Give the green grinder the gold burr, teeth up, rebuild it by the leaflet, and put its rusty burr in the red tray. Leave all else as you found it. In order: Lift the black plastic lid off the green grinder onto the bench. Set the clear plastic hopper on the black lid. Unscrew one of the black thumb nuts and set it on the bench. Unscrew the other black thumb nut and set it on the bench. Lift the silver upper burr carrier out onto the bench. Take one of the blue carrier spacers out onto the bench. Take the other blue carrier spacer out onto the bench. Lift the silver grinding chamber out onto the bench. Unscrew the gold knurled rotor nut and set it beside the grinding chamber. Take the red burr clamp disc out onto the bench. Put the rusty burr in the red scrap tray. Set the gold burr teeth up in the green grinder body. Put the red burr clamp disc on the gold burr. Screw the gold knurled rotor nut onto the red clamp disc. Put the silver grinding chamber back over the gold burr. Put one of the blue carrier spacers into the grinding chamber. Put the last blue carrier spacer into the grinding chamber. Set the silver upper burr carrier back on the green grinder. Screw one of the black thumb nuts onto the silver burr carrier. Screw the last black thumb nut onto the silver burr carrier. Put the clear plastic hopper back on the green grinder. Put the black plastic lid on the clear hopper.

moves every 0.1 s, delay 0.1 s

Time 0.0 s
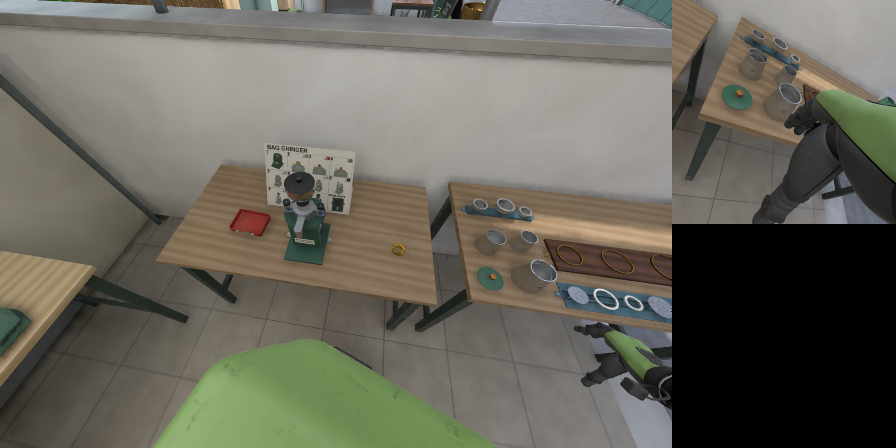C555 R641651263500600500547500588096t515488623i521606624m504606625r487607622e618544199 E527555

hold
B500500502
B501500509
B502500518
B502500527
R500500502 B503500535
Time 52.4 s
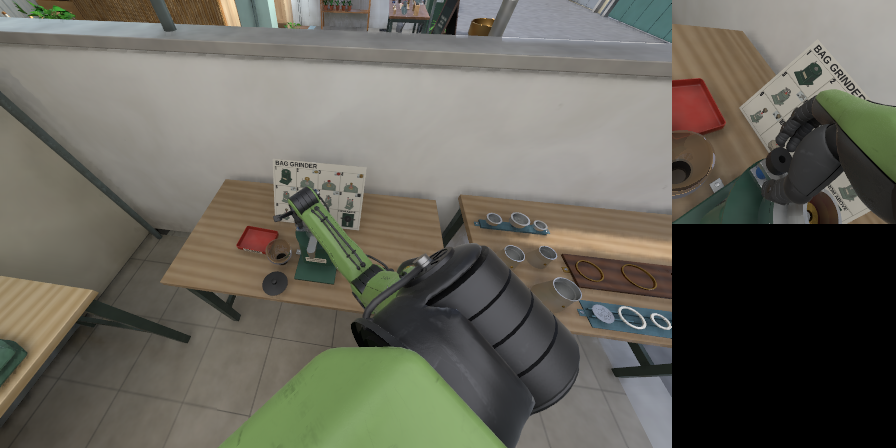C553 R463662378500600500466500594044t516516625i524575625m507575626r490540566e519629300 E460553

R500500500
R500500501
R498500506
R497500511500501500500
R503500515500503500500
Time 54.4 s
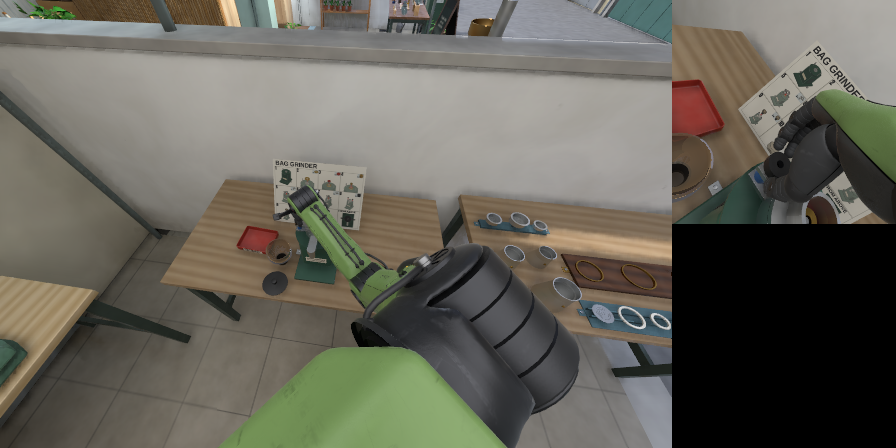C553 R463662378500600500466500594030t516518624i524564626m507563626r490540566e519628300 E460553

R499500499t500513498i499498498m499499497r500500498
Rt501517497i498496497m499497497r500500497
Rr500500497
Rt501511498i499494499m500495499r500500497
Ri499492498m500494498r500500497
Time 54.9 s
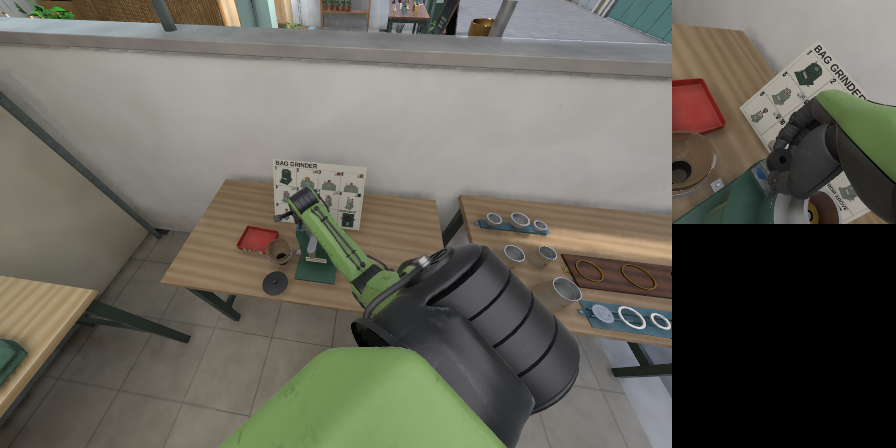C553 R463662378500600500466500594020t515528623i523564625m506562624r490540563e519628300 E460553

hold
Rt500511497i499492498m500494498r500501497
Rt500512497
R500500500501499499500
R499499499502494496500r500501498
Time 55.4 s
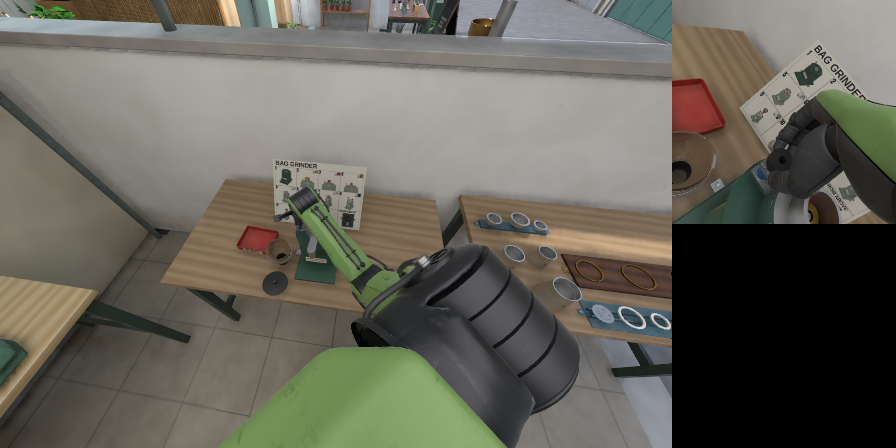C553 R463662378500600500465500594020t515528624i523563625m506561625r490541558e519628300 E460553

R499499499503488493500
R499498499504485491500
R499496499505486492500
R500489499
R502481501501499499500
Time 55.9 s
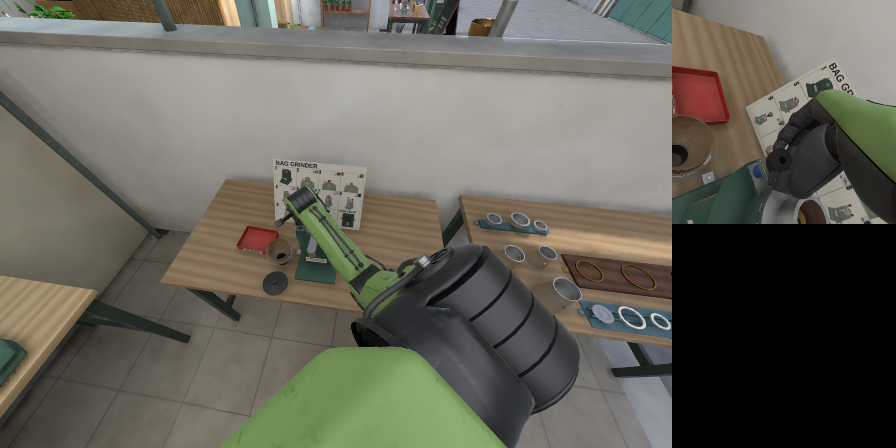C553 R463660378512599508446500584020t515528624i523563625m506561625r490542557e518628300 E460553

R509475510500506500500
R517474518499511500500
R525477525499516501500
R532485528499518501500
R537501527499518501500
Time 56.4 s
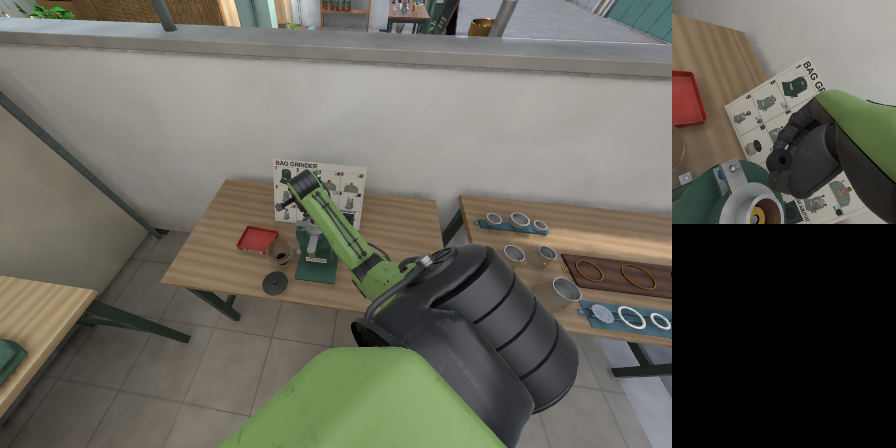C553 R472648386512599505463500593020t515528624i523563625m506561625r490542557e522623309 E460553

R541517523500518501500
R542527520500517501500
R542531518500516501500
R540535514500513501500
R539539508500511501500
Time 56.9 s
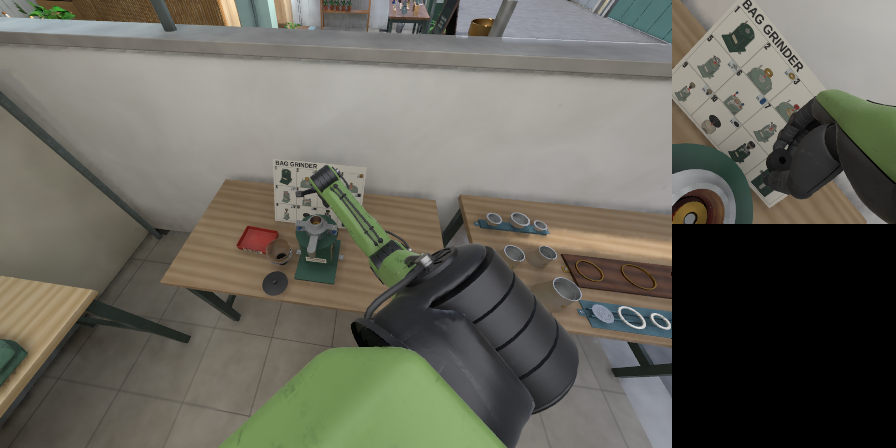C553 R493660397511599500494501600020t515528624i523563625m506561625r490542557e533621312 E460553

R535542500501508501500
R531543493501505501500
R524545484500501501500
R518546478500497501500
R514546474500494501500
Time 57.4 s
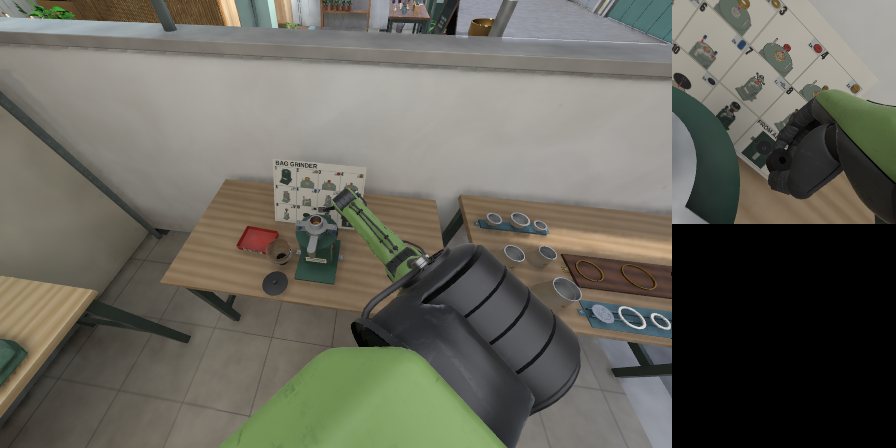C553 R509684393509600499503501600020t515528624i523563625m506561625r490542557e542624305 E460553

R512545471500493502500
R511545470500492502500
R511545471500492501500
R509543476500493501500
R506539482500494501500
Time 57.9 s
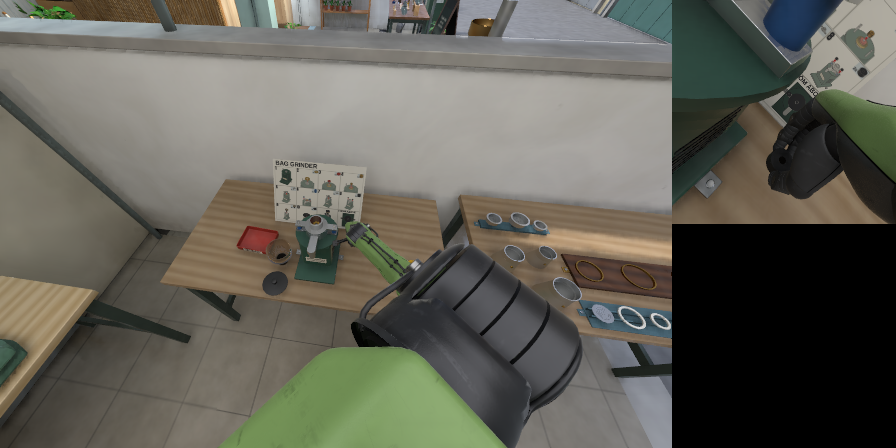C553 R515708378507600500489501599020t515528624i523563625m506561625r490542557e545629294 E460553

R503529490500496501500
R500519496500498501500
R500508500500499500500
hold
hold
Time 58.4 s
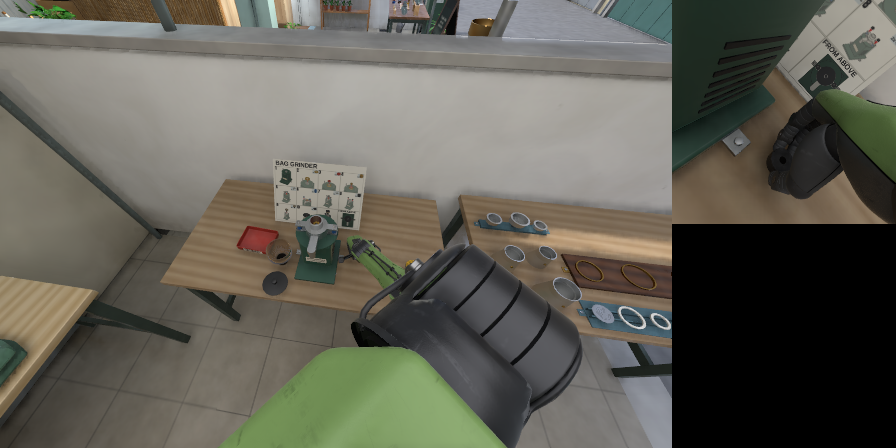C553 R516720374506600501484500599020t515528624i523563625m506561625r490542557e541629295 E460553

Rt501509498i500495499m500495498r500501499
Rt500503499i500498499m500498499r500500499
Rt500499500i500501500m500501500r500499500
Rt500498500i499502500m500502500r500499501
R500499500t500497500i499503500m500504500r500500501
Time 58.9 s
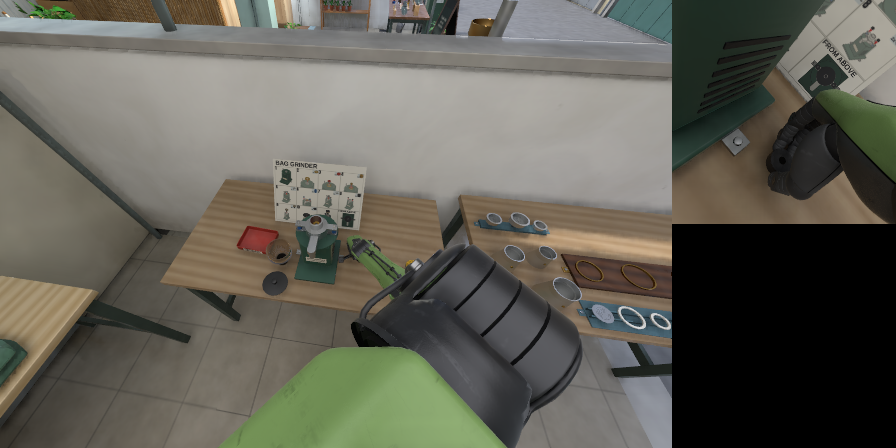C553 R516720375506600500484501599022t515526624i524564625m506562625r490542556e541629295 E460553

R500497500t500500499i500501500m500501500
R500490500500501500500t500496500i500506500m500507500r500500501
R500482500500503500500t500487500i500514500m500515500r500499505
R498470500500504501500t500481501i500520500m500521500r500498506
R496460500500506501500t500486501r500499506
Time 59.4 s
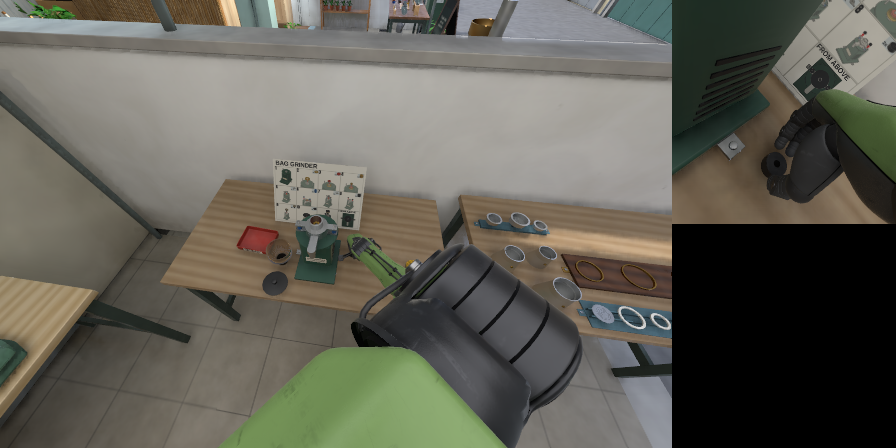C553 R516714375506600500487501599044t514517624i523575625m506575625r490541560e547629292 E460553

R494454499500507501500m500508500r500499504
R492451499500508501500r500500503
R492450500500509500500
R492450500499510500500m500501500
R491450500500511501500
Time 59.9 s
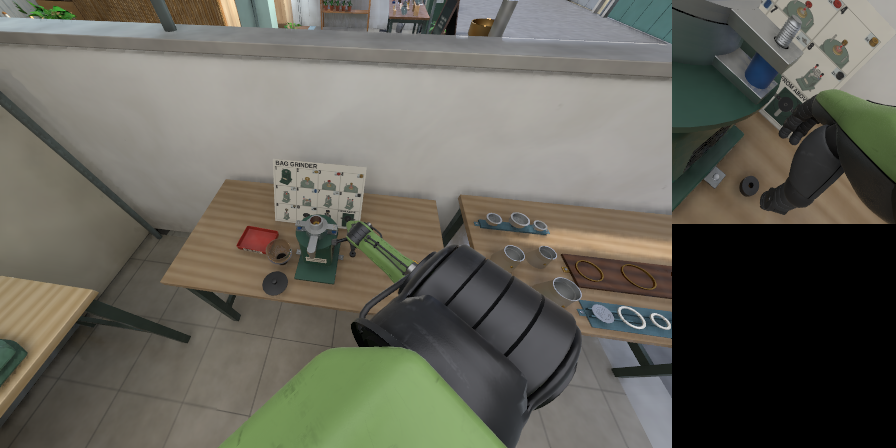C553 R513688375504600500501500600066t514506625i523587625m506587625r490540566e555626292 E460553

R488450500500510501500
R482453500500506500500
R474457500500501500500
R465464500500494501500
R458470501500489501500
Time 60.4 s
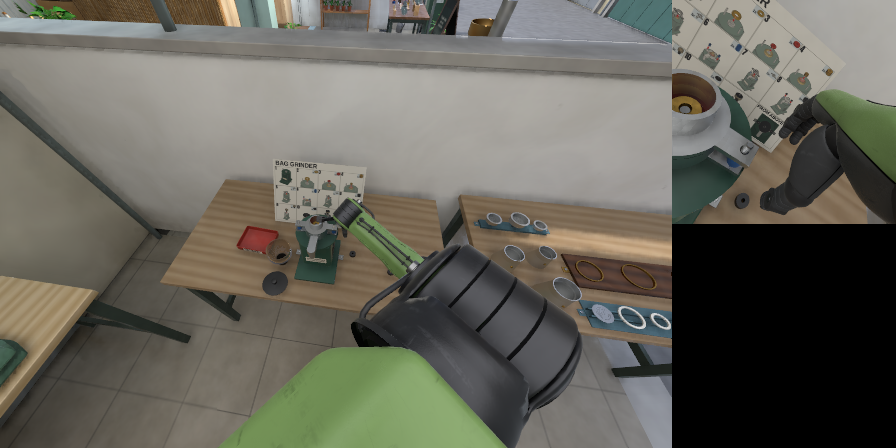C553 R503663375503600500511500599066t514506625i523587625m506587625r490540566e550626298 E460553

R454476500500485500500
R455482500500484500500
R463491500500487501500
R474500500500491501500
R486510500500494500500
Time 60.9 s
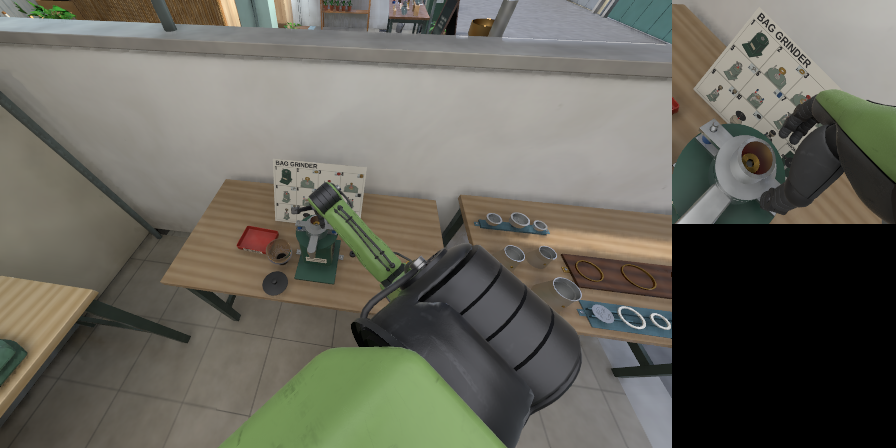C553 R482654375502600500487500599066t514506625i523587625m506587625r490540566e533628300 E460553

R494517499500496500500t501503500i500496500m500496500
R498519499500497500500t501510500i500488500m500488500
R500515499t500510500i500488500m500488500
R500508500t500510500i500488500m500488500
R500503500t500510500i500498500m500488500
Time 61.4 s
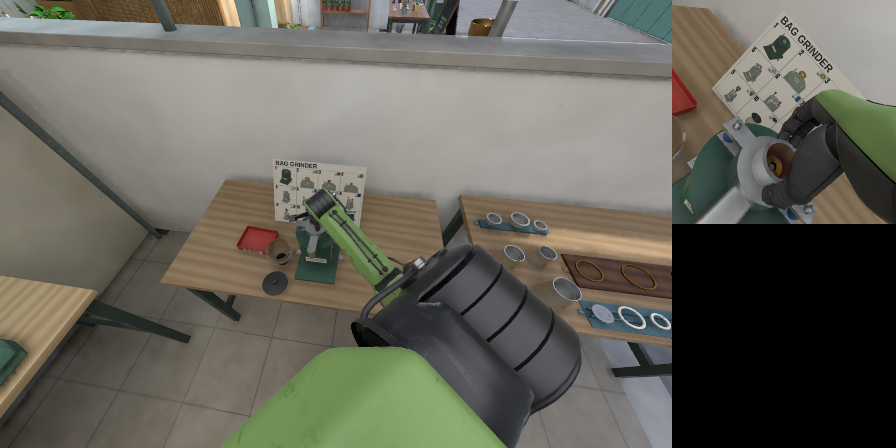C553 R479661375502600500481500598046t515515625i523576625m506576625r490540566e532629298 E460553

Rt500503499i500498499m500499499
R500501499500500500500t501515497i499493498m500495497r500500498
Rt502525494i499488498m500490496r500500497
Rt502527493i499486497m500487496
Rt503528493i499484497m499485496r500500497
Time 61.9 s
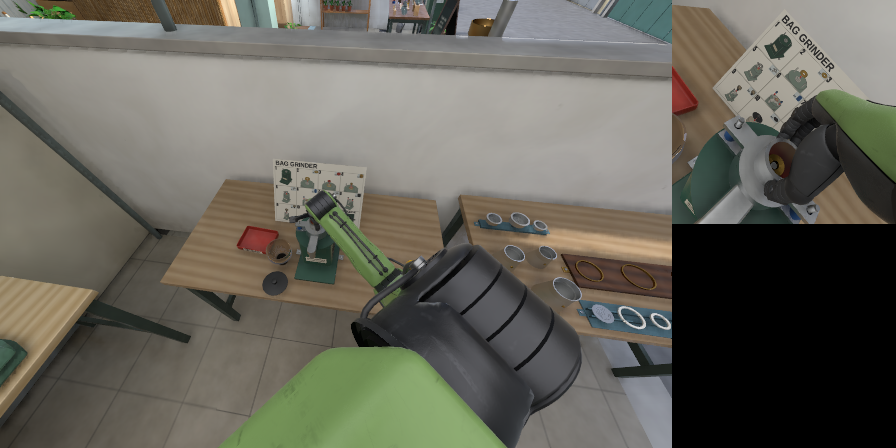C553 R479661375501600500480500598042t515518624i524574625m506575625r490540563e532629298 E460553

Rr500500497
Ri498484497
R500500500m500485496r500501497
hold
hold
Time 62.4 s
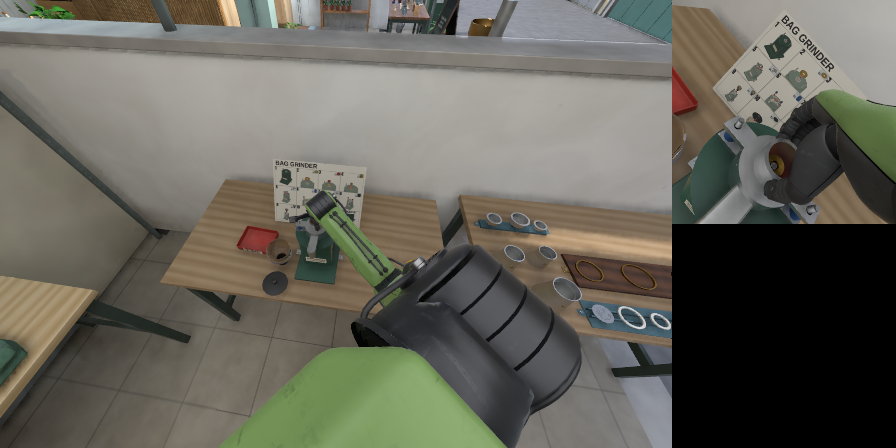C553 R479661375501600500480500598042t515517624i524574625m506574625r490541559e532629298 E460553

R500493500t502529493r500501498
R500485500500500499500
R500478500501500498500
R502476500501501499500r500501499
R512479502500506499500
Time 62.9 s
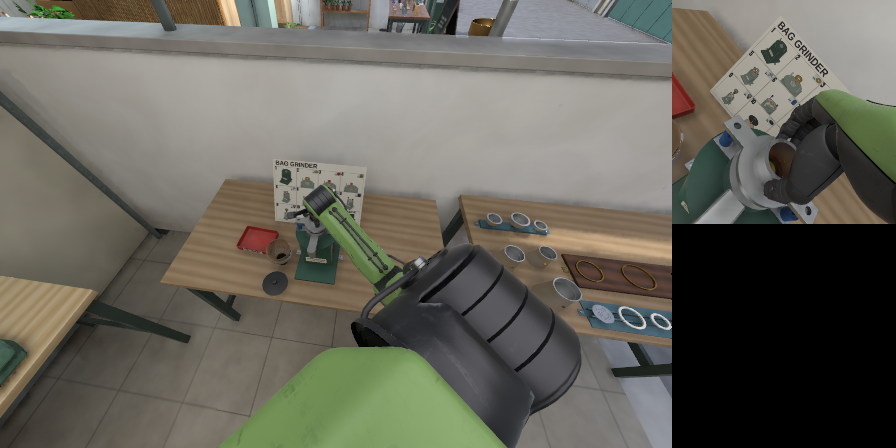C553 R480654375503600501481500598042t515517624i524573625m506574625r490543557e532628300 E460553

R523484504500512500500
R531489507500516500500
R536494507500518500500
R536498507500519500500
R535502507500520500500
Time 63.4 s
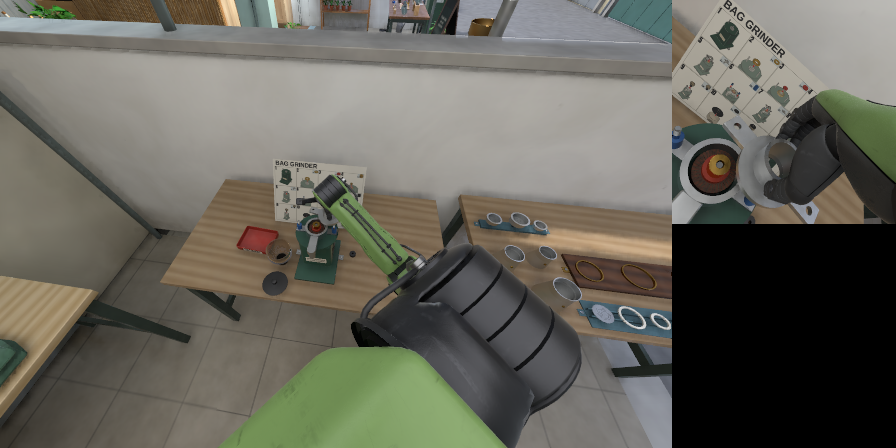C553 R496649378503600500510500599042t515517624i524573625m506574625r490543556e543624304 E460553

R536508507500520500500
R537515507500519500500
R537526508500516500500
R537536508500513500500
R535542507500509500500
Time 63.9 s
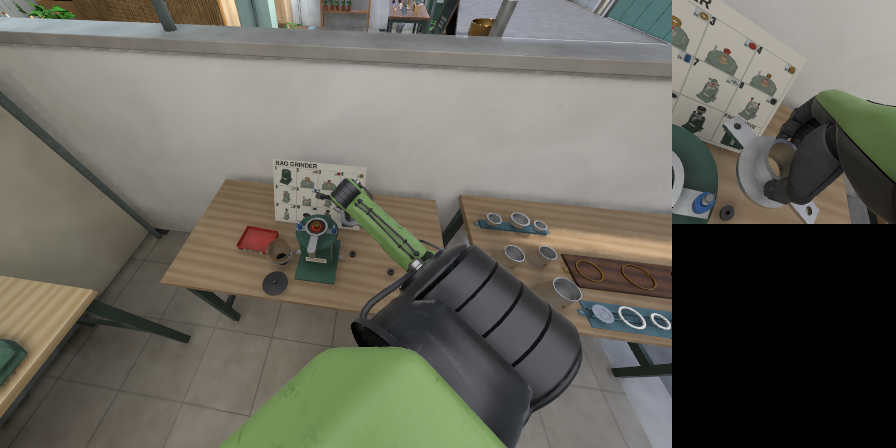C553 R515661382502600499541500591042t515517624i524573625m506574625r490543556e553621304 E460553

R533543506500506500500
R532544505500503500500
R532544506
R531543506
R531543506501499501500
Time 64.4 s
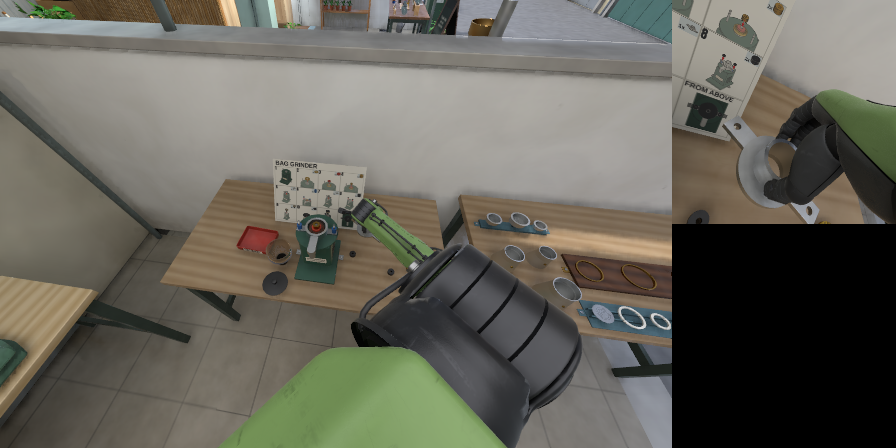C553 R533686386502600498547501588042t515517624i524573625m506574625r490543556e557621301 E460553

R531544506501497501500
R531544506500495500500
R526541506500494500500
R520537504501492500500
R510527502501492500500
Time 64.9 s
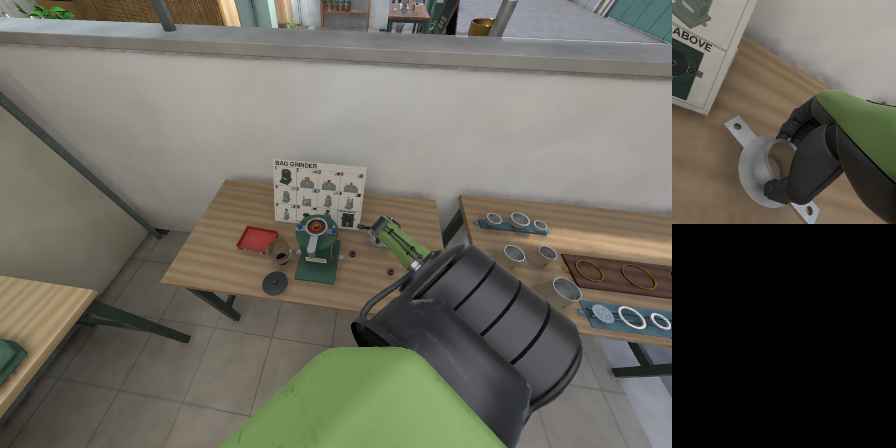C553 R547709388501600499539501592042t515517624i524573625m506574625r490543556e551622304 E460553

R503516501501494500500
R500506501
R500501500500499500500
hold
hold
Rt501515498i499492499m500493498
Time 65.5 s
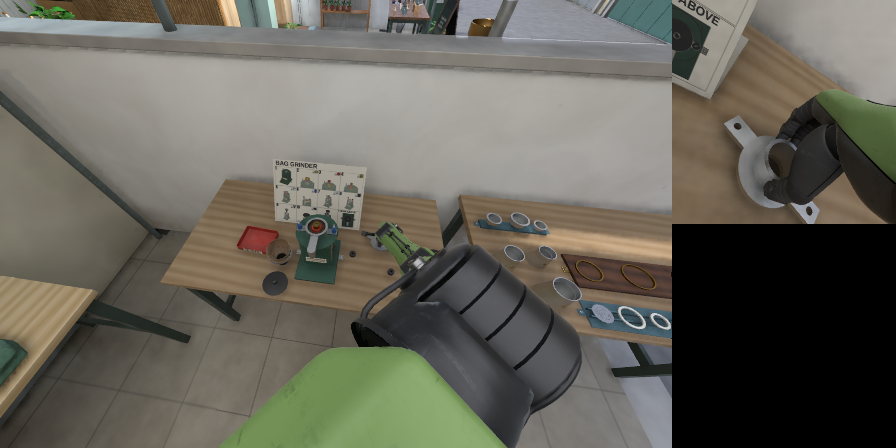C553 R548714389501600499533500594044t515515625i524574626m506574625r490543556e548621307 E460553

Rt500501500i500500501m500499500
Rt500499500i500502500m500501500
Rt500498500i500503500m500503500
R500499500t500497500i500504500m500504500
R500498500500501500500t500494500i500507500m500508500r500499502
R500494500500502500500t500493500i500509500m500509500r500498506
R500490500500504500500t500496500m500506500r500497507
R499484500500506500500r500499506
